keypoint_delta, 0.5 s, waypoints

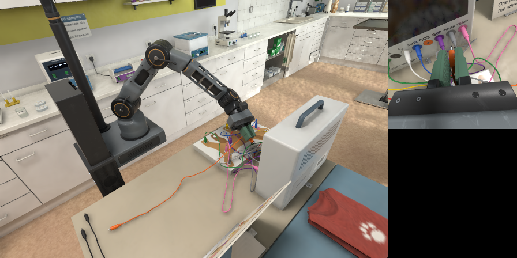R 185 511 637, 37 53 -76, -90 0 -44, 11. Base. Camera 699, -5 58 81, 100 8 0

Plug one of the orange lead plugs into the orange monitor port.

R548567484529499526555499528 B500500500
